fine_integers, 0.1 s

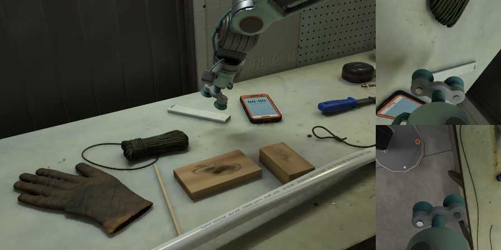R 459 19 1142, 0 10 -100, 69 72 7, 40. L 521 734 993, 23 37 -90, 40 81 43, 40. Camera -255 491 1353, 82 33 -46, 34 -94 -6
45883,1933,114168,-11456,-28811,-1356,4000,52144,73362,99332,6770,28553,6363,4000

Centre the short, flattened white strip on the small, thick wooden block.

45881,1956,114165,-11453,-28808,-1345,4000,55826,74683,98199,4531,28746,6264,4000
